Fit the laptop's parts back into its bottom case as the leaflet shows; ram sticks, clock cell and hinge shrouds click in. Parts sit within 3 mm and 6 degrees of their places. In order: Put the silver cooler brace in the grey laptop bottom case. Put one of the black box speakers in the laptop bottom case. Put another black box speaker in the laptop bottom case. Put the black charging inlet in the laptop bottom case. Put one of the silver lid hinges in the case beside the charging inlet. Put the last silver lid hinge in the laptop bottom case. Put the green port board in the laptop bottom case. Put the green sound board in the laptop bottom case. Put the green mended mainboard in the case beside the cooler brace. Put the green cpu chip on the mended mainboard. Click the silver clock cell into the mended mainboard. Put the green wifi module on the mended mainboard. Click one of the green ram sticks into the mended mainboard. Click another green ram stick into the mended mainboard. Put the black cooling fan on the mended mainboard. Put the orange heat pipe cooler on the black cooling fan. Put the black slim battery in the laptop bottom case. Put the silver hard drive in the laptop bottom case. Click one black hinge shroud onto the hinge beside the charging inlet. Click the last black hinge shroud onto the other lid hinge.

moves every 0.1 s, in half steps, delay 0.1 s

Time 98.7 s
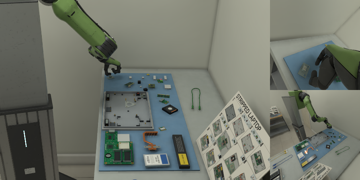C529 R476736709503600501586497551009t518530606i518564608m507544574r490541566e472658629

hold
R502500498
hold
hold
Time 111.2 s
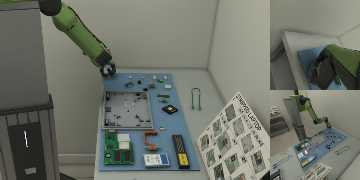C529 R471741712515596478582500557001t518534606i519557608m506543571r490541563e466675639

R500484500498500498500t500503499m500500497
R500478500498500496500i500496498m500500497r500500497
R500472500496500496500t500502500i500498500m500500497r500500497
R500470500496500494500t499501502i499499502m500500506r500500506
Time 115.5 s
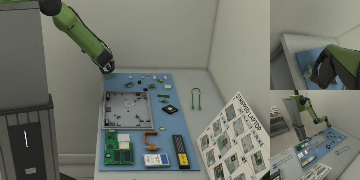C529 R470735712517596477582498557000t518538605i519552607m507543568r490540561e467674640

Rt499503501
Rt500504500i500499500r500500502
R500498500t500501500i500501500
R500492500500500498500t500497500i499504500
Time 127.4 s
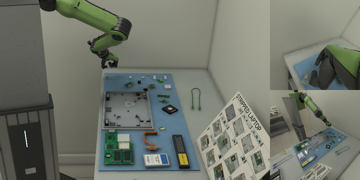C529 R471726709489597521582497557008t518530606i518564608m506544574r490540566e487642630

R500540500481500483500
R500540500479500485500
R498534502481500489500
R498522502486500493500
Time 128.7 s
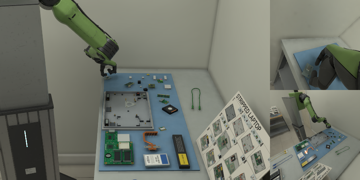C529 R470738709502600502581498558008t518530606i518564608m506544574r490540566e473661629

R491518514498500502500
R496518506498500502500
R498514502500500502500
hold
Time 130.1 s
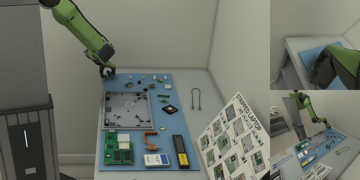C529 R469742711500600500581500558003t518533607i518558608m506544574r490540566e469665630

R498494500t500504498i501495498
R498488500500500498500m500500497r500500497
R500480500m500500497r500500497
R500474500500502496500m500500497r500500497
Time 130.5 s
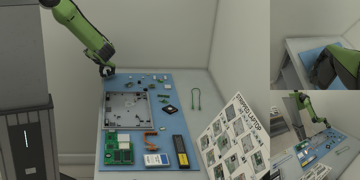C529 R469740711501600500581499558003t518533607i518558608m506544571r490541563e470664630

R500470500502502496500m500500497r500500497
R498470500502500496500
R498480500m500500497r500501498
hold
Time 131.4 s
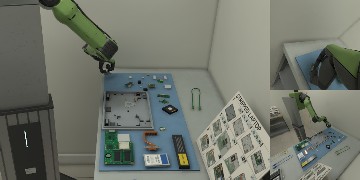C529 R469734711504600502582496557003t518533607i518558608m506545565r489542558e473661630

B490500471
R502500494 B485501459
B482501449
R502498496 B478501441
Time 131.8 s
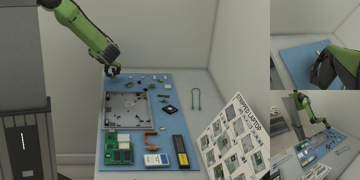C529 R483734694504600501588496548003t518533607i518558608m506545565r489542558e477661613

B476501433
R500498498 B473502426
B472502422
B471502421
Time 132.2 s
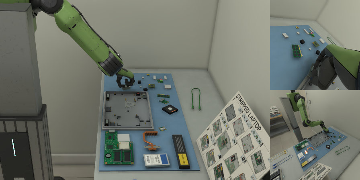C529 R500734664504600500595496531003t518533607i518558608m506545565r489542558e480661590

B471502421
R500498502500502500500 B472502421
B473502425
B475502430
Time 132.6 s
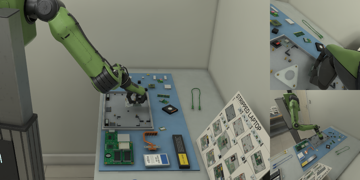C529 R515734616504600500600496505003t518533607i518558608m506545565r489542558e475661546

B477502437
B480501445
R498500502 B483501456
B488501467
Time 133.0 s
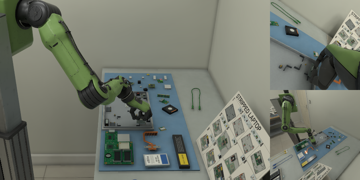C529 R517734587504600499599496489003t518533607i518558608m506545565r489542558e468661526

R500500504 B492501477
R502498504498498500500 B496501490
R502500506
R500500504
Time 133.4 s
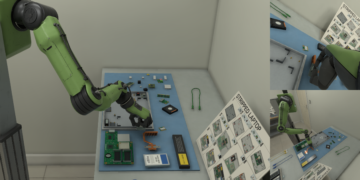C529 R517734577504600499599496485003t518533607i518558608m506545565r489542558e464661516

hold
hold
hold
R504496506500510500500 B500500500
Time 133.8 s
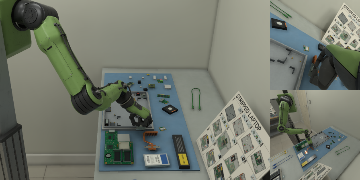C529 R517734577504600498599496485003t518533607i518558608m506545565r489542558e464661516

R509494516502524500500
R515492525504536500500
R517490527504542500500
R519488527502544502500
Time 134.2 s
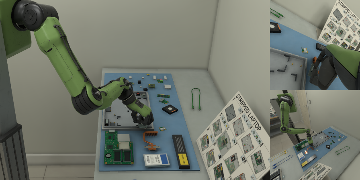C529 R519732582503600500593497462003t518533607i518558608m506545565r489542558e464667525

R517490525502546502500
R517492525502546502500
R517494523502546502500
R515496519502546502500
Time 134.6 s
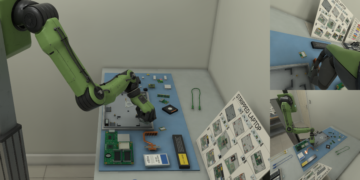C529 R522731587501600501578499437003t518533607i518558608m506545565r489542558e465671536

R513498517502548500500
R511500515502548500500
R509504512502546498500
R508506508500546498500
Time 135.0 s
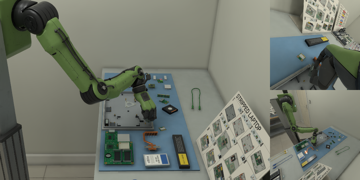C529 R525731590501600502551501414003t518533607i518558608m506545565r489542558e467673550

R506508506498546498500
R502508506498546498500
R500506506496542496500
R500504504496532496500
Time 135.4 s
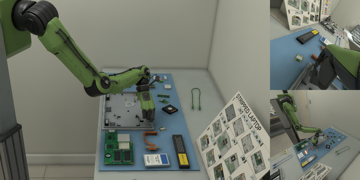C529 R526733592503600501520500402003t518533607i518558608m506545565r489542558e469672562

R498504502498524498500
R498502500498514498500
R500500500
hold
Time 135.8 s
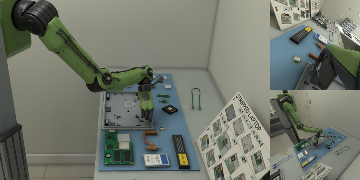C529 R526734592505600498505498400003t518533607i518558608m506545565r489542558e470670568

R500500500500500500500
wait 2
R494504502500502500500
R490512500500504498500
R492518500500504498500
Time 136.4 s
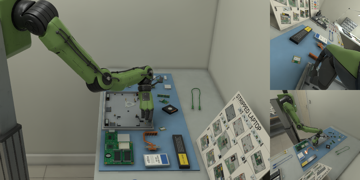C529 R525734592505600498504498400003t518533607i518558608m506545565r489542558e470670568

R496520500502504500500
R498518500
R498516500
R498512500
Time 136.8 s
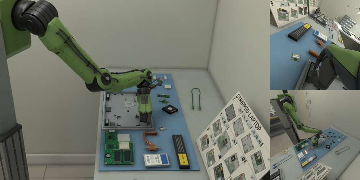C529 R524738592506600499501499400003t518533607i518558608m506545565r489542558e469671570

R500508502502500500500
hold
R500502500
hold
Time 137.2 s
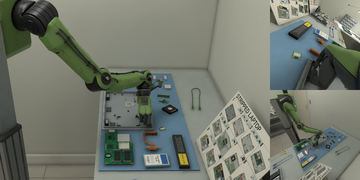C529 R524740592505600500501500400003t518533607i518558608m506545565r489542558e469671570

hold
Rt501503498i501497498
Rt500501499i500499499
Rt500499500i500501500
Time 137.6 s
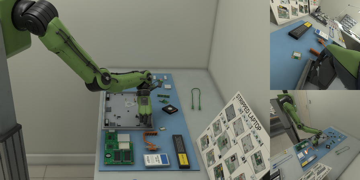C529 R524740592505600500501500400003t518533607i519558608m506545565r489542558e469671570

Rt499497500i499502500
Rt500496500i500504500
Rt500498500
R500498500t500501500i500503501
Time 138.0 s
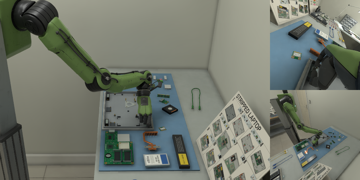C529 R524740592505600500501500400008t518530607i519560607m506545565r489542558e469671570

R500492500t500501500
R498482500500498498500
R494472502500498494500i499501500m500499504r500499503
R490468500502496490500t500501500m500500506r500499505
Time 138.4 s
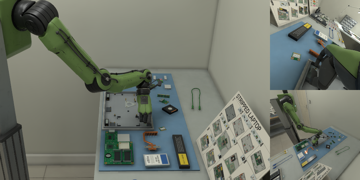C529 R524737592508600499502499400007t518531607i518562608m506544565r489542558e469671568

R486472499505494484500m500500506r500499505
R482478497509492482500m500500505r501499505
R488488497507494488500m500500502
Rm500500502
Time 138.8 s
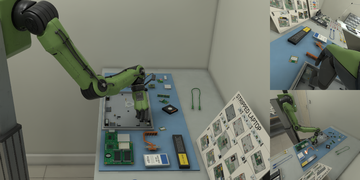C529 R521732592518598505507503400007t518532607i518563608m506544572r490540565e466674558

Rm500500502r500500501
R500502502500500500500
B500500501
B504500507
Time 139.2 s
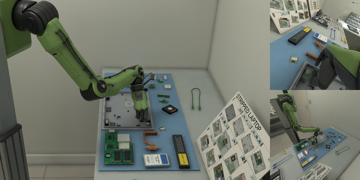C529 R522732592518598505507504400007t518532607i518563608m506544574r490540566e466674558

B510500520
R500500504 B517501535
B524501548
R500500506 B530501558
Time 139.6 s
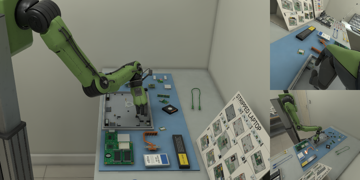C529 R520732612518598507517504402007t518532607i518563608m506544574r490540566e468674573

R500500504 B534502565
B536502573
B538503575
B538503574
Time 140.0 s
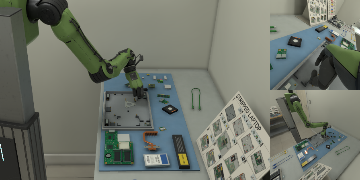C529 R514732649516598510534504406007t518532607i518563608m506544574r490540566e469674598

B536502571
B532502562
B528502555
B522501544
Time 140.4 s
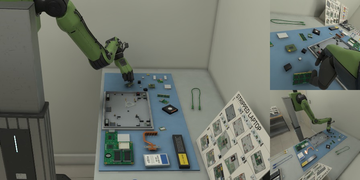C529 R498732690514598513552504415007t518532607i518563608m506544574r490540566e465674631

R500498498 B515501530
B508500516
R502498496
hold
